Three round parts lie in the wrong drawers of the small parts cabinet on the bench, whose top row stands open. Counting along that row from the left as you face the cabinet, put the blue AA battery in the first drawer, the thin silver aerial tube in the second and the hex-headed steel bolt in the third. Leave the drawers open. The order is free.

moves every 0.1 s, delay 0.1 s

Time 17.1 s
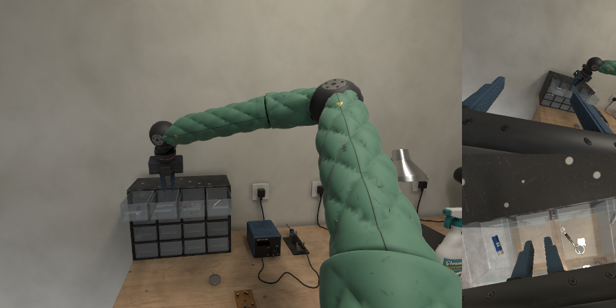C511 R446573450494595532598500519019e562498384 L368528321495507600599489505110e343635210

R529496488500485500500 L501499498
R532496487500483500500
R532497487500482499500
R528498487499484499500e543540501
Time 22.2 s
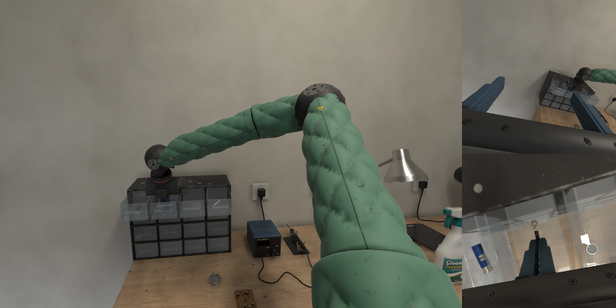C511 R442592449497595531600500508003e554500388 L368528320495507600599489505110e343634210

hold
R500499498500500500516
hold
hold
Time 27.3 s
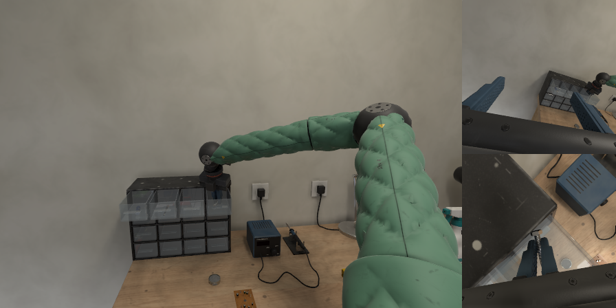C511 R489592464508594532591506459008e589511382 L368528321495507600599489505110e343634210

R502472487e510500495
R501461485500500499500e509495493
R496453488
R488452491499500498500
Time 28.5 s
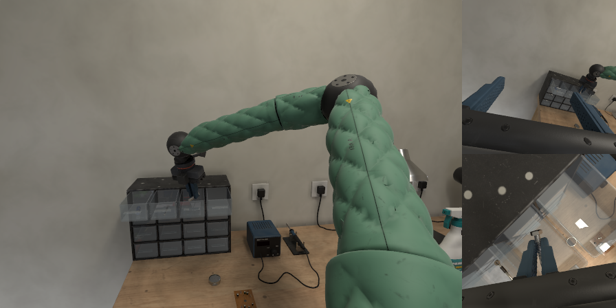C511 R468584454514594530591500459008e568496381 L368528320495507600599489505110e343634210

R500518498e501513508
R499512498e501509506
R500505498e502508504
Re503507503
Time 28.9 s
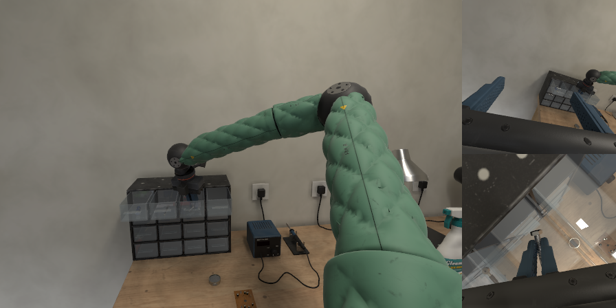C511 R468592453514594530591500459008e567500384 L368528320495507600599489505110e343635210

R501499498
L500499498
R500499498500500500518
L499500498
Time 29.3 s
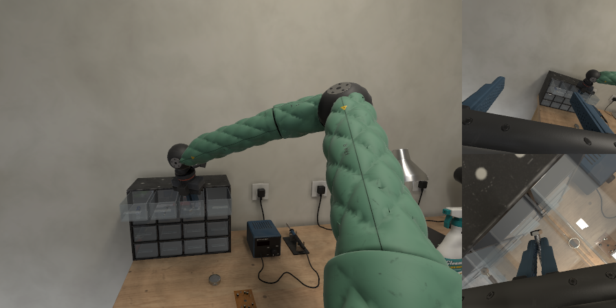C511 R468592453514594530591500459008e567500384 L368528320495507600599489505110e343634210

hold
R500499499
R500498498
R499493497
R498486494
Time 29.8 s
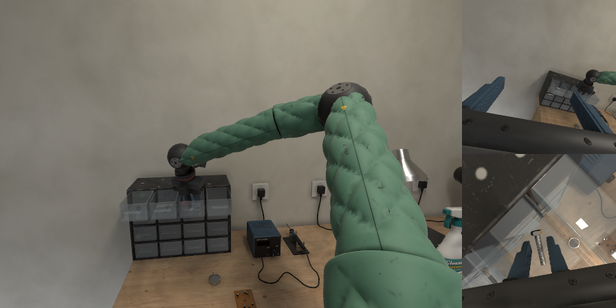C511 R468592453514594530591500459026e567500384 L368528320495507600599489505110e343634210

R496473490
R495462486
R495454483
R495452480500500500534
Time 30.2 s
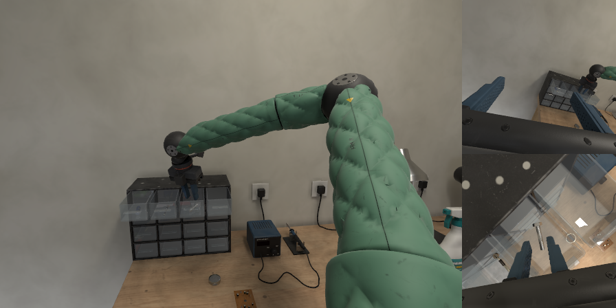C511 R466579449514594530591500459026e568495381 L368528320495507600599489505110e343634210

R498455472
R503463464
R508471460e524496488
R510480461e524501491
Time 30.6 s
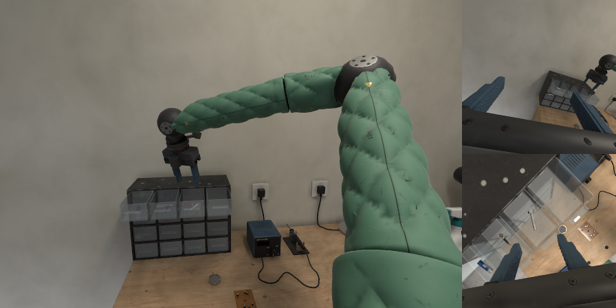C511 R466562437513594530591500459060e571487374 L368528321495507600599489505110e343634210

R508488470
R505492480 L500500499
R502497490
hold
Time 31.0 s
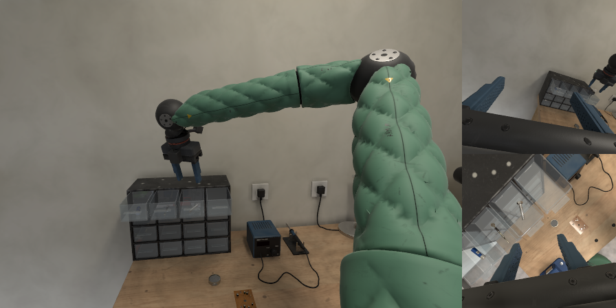C510 R469557427513594530591500459060e577486370 L368528321495507600599489505110e343634210

hold
hold
hold
hold
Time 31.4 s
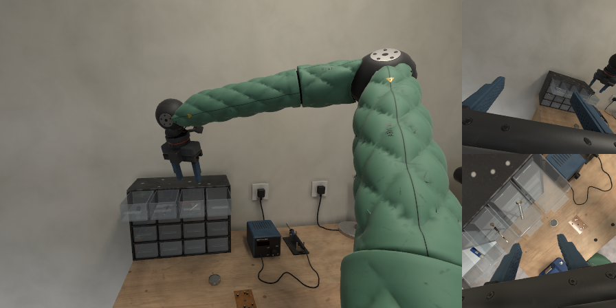C511 R469557426514595530591500459060e578486370 L368528321495507600599489505110e343634210

hold
hold
hold
hold
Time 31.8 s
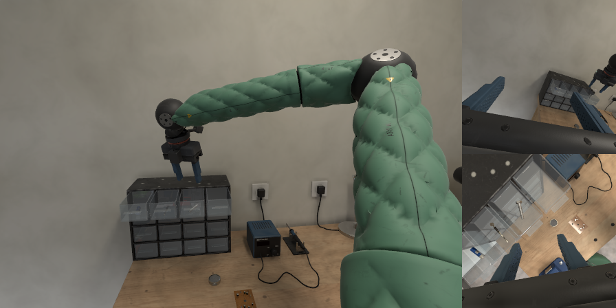C510 R469557426514594530591500459060e578486370 L368528321495507600599489505110e343634210

hold
hold
hold
hold
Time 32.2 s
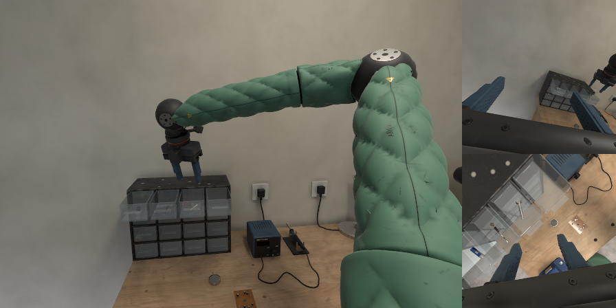C511 R469557426514595530591500459060e578486370 L368528321495507600599489505110e343634210

done
